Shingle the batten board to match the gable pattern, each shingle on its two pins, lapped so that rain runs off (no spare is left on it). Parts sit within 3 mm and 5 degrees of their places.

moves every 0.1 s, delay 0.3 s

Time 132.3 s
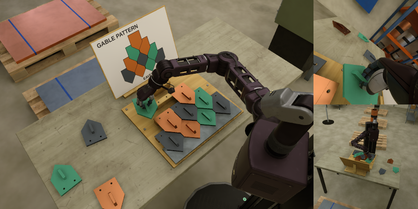C555 R485736416500600500408500460007t513530603i519551604m505549605r491535547l482535543e569698441

hold
Rt499513496i500495499m500492496r500501500
hold
hold
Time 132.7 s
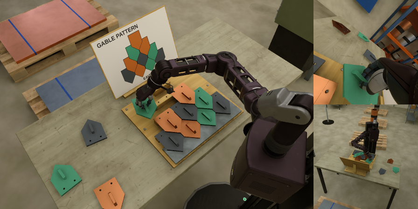C555 R484736416500600500408500460007t513530603i519551604m505549605r491535547l482535543e569698441

hold
R508499501501497501500
R517499504501494501500
R528499508501490501500
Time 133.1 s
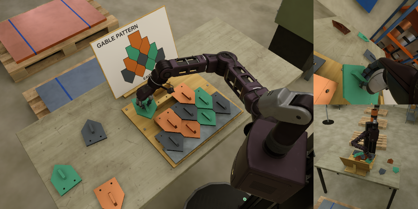C555 R484736416500600500408500460007t513530604i520550605m505549605r491536547l482536543e569698441

R535500511501487502500
R542502513501484503500
R544506513501483502500
R537510511501486502500
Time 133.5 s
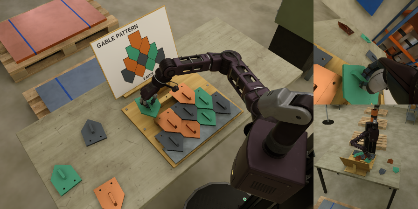C555 R492736419499600501413499451007t513530604i520550605m505549605r491536547l482536543e578697443

R526513507501490501500
R514512503501494500500
R505509501
hold
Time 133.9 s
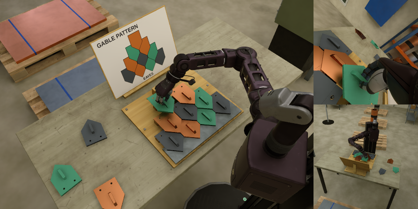C555 R507739424494600502425497434007t513530604i520550605m505549605r491536547l482536543e592694445

R500502499
hold
hold
hold
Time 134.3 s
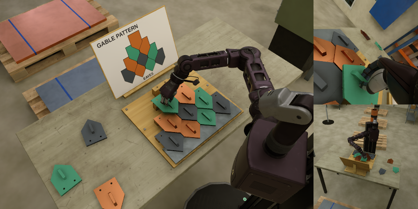C555 R510743425494600503428498431007t513530604i520550605m505549605r491536547l482536543e593695444

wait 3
R499499498
hold
R500499499
hold
hold
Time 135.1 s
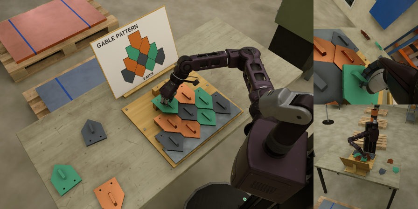C555 R509743425494600503428498431007t513530604i520550605m505549605r491536547l482536543e593695444

R503500499499502499500
R504500498499504499500
R504502498
R502505499500501499500t499513495m500491495
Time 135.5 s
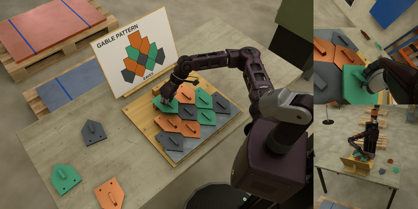C555 R510743425495600502426498432007t513530604i520550605m505549605r491536547l482536543e593695444

R500507499
R499507499
R500506499
R500505499
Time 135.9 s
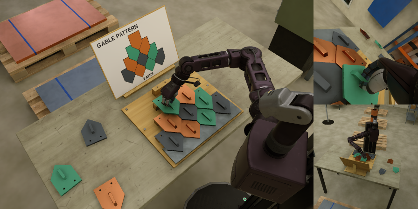C555 R511745425496600502425498434007t513530604i520550605m505549604r491536547l482536543e594695444

R500503499
hold
R500500499
hold
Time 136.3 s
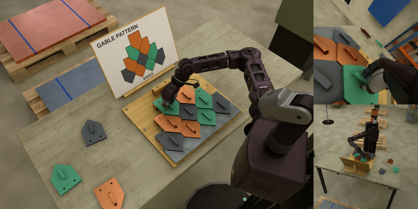C555 R511747425496600502425498434007t513530604i520550605m505549604r491536547l482536543e594696444

hold
Rt500507498i500498500m500496498
Rt500499500i500499500m500499500
Rt500498500i500502500m500502500
Rt500497500i500503500m500502500
hold
Ri500501500m500501500
R500499499
R500496499
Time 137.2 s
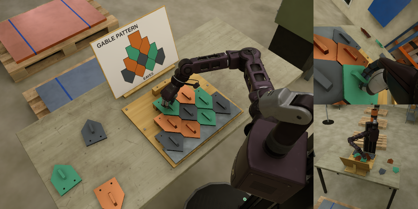C555 R511747425496600502425498434013t513527604i520553605m506552605r491536547l482536543e594696444

R500491499
R500486498t500499500m500501500r500498502l500499503
R500487498i500501500m500502500r500498503
Rt500498500r500498506l500499503
R500498499
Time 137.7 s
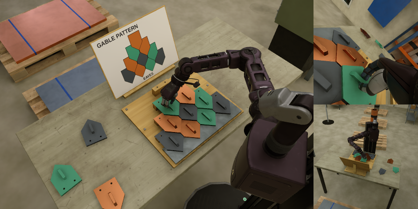C555 R511744425496600502425498434014t513526604i520553605m506552605r491536547l482535544e594695444

Rl501498503
Rr500500502
R500498498t500496500i500504500m500504500r500500502
R497492494500501500500l500500502
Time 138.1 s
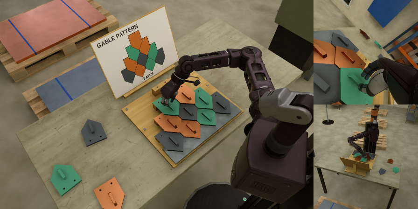C555 R511742425496600502425498434017t513525604i520554605m506554605r491534553l482533548e594694444

R493485488r500500501
R485484473500501500500
R477488460500501500500
R469493448500502499500e460508497
R465496442500502499500
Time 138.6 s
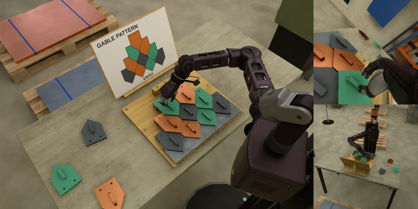C555 R508738420496600502424498435024t513521604i520558605m506558605r491534555l482533550e591695445

R465498439500502500500
R465499439500503500500
R465500438499503500500
R465500439499502500500
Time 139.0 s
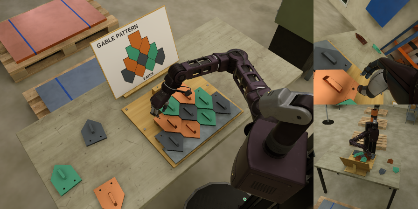C555 R496736400498600502423499436024t513521604i520558605m506558605r491534555l482533550e571699442

R465500439499502500500
R465499439500503500500
R466499439500503500500e450499458
R466500439500502500500
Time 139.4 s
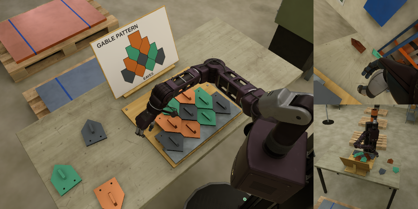C555 R480736373499600501421499439025t513521604i520558605m506558605r491534555l482533550e548703430

R465500440500502500500
R465501440499502500500
R466505441499503501500
R468509444
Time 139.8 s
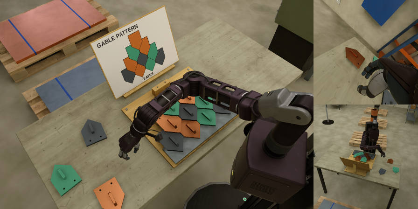C555 R467736351500600501419500442025t513521604i520558605m506558605r491534555l482533550e528703411

R476516457500502500500
R483521470e491501466
R492520486e496498485
R497513496e499499496
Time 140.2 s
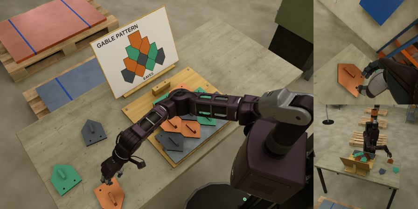C555 R454738328500600500417500444025t513521604i520558605m506558605r491534555l482533550e517703388

R500507501e500499502
R500503501e500496503
Re499494502
hold
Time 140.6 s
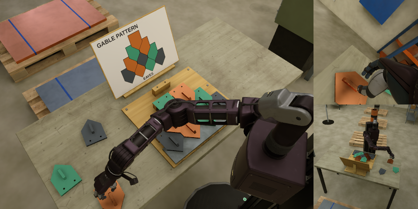C555 R451746322500600500417500445025t513521604i520558605m506558605r491534555l482533550e516702384

R501500500
hold
hold
hold
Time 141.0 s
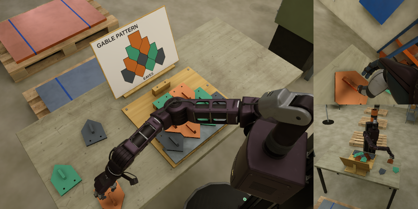C555 R450746323500600500417500445025t513521604i520558605m506558605r491534555l482533550e516701384

hold
hold
hold
R502500500
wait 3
R502510498
R504520497
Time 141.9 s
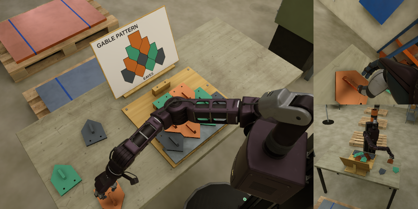C555 R451746323500600500417500445025t513521604i520558605m506558605r491534555l482533550e516701385

R503526497t500505500i500498500m499498500l501500499
R501523499t500503500i500497500m500497500l501500500e502509497
R501517499500500501500t500503500i500498500m500499500
R501510500i500498500m500498500
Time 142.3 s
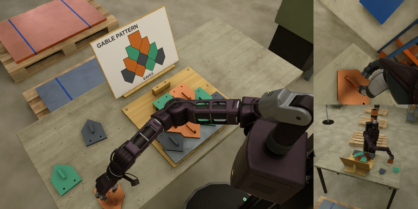C555 R451753322500600500416500445024t513521604i520557605m506558605r491534555l482533550e517705384

R501505500t500504499i500498499
Rt500498500i500501500m500501500
Rt500505499i500497499m500498499
Rt501510497i499495499m500495498r500500498l500500498
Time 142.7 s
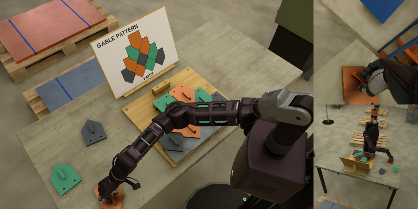C555 R452757322499600500417499445018t513524604i520555605m505555605r491534555l482533550e517707383

Rt501514496i499493498m500493498
R500500499i499494499r500500497l501500498
R501494499t501510497l501500498
R501487499i499495499m499496499r500500498
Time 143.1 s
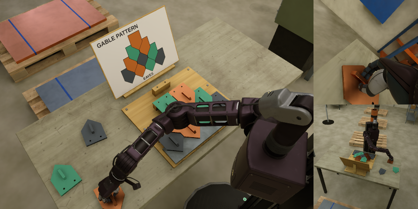C555 R452758322499600500416500445009t513530602i519551604m505551603r491534554l482533549e517707383

R500475499t501510497i499494498m499495498r500500498l500500498
R501467499t501510497i499493498r500500498l500500498
R501467499r500500498
R501473499t501511496m500494498r500500498l500501498
